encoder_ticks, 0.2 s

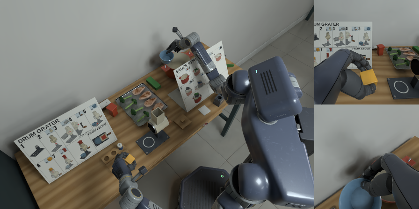R joints 77 52 -31 85 26 -85 72, 448 -645 229, 65 14 -75, -4 -97 -22, 0, tips 15 40 124, 23 51 126, 6 53 125, -10 43 56, -22 42 51. L joints 51 51 -63 89 89 -62 0, 533 94 205, -13 -66 -74, -87 43 -23, 31, tips 16 -22 124, 24 -69 126, 6 -69 125, -10 -43 55, -22 -42 51. Torso joints 641. Base. Camera 333 457 1173, 10 -58 -81, -99 -16 -1
2928,2639,1698,3013,2345,1075,2865,0,15,40,124,23,51,126,6,53,125,-10,43,56,-22,42,51,2628,2633,1336,3063,3066,1343,2051,31,16,-22,124,24,-69,126,6,-69,125,-10,-43,55,-22,-42,51,641,0,0,2048

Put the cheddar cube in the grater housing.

2899,2668,1703,2977,2362,1076,2858,0,18,67,111,20,36,119,5,42,119,-11,43,56,-22,42,51,2627,2633,1336,3060,3066,1343,2049,16,17,-32,122,23,-63,124,6,-66,124,-10,-43,56,-22,-41,52,641,0,0,2048
